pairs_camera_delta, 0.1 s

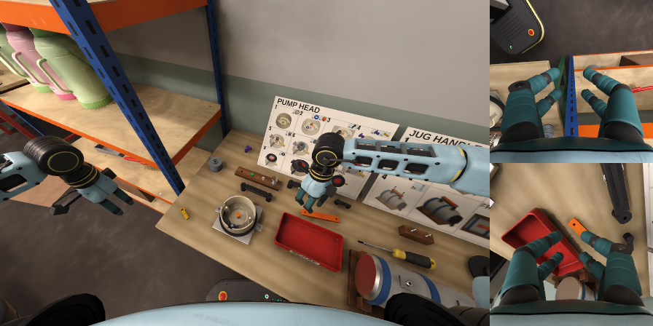R 218 132 546, 7 74 67, 85 -40 35, 25, tips 19 -21 131, 19 21 131, -19 20 131, -19 -20 131. L -387 125 508, 0 63 77, -87 -37 31, 32, tips 19 24 131, 19 -24 131, -19 -24 131, -19 24 131. Base. Camera 597, 0 -64 -77

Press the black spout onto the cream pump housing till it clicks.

R: position x=+64 y=-3 z=+21 rotation rx=+3.4 ry=-9.5 rz=-8.4 index index_x=+0 index_y=+0 index_z=+0 middle middle_x=+0 middle_y=+0 middle_z=+0 ring ring_x=+0 ring_y=-1 ring_z=+0 | L: position x=+0 y=+0 z=+0 grip=-1 thumb thumb_x=+0 thumb_y=+0 thumb_z=+0 index index_x=+0 index_y=+0 index_z=+0 middle middle_x=+0 middle_y=+0 middle_z=+0 ring ring_x=+0 ring_y=+0 ring_z=+0 | base forward=+0 left=+0 turn_left=+0.0
